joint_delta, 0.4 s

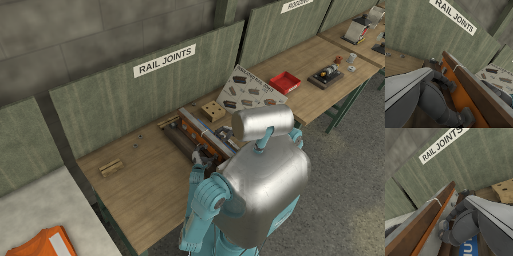R joints -10 20 8 119 82 -53 16, 402 -163 114, 5 94 -34, 100 -5 2, 14, tips 17 27 123, 16 69 125, 6 44 74. L joints 0 18 -41 124 14 -32 73, 360 -59 113, 5 -94 -34, -100 -5 0, 71, tips 15 -4 124, 24 -90 125, 6 -90 125. Torso joints 309. Base. Camera -238 678 1329, 48 -48 -74, -64 -77 8

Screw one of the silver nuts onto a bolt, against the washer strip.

R489471509478567520357509t499493501i500504500m500499499 L498496500500496499500499t502500501i500499500m500500500 B500500500
